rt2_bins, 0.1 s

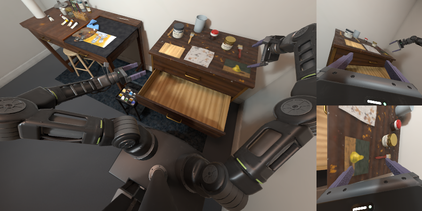R 797 -238 981, 58 21 -79, 74 27 62, 110. L 431 360 938, 85 -52 -7, -49 -84 24, 110. Camera 29 29 1419, 41 21 -89, 45 -89 0

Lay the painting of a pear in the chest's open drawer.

0 131 132 127 128 127 128 0 128 128 128 128 128 128 0
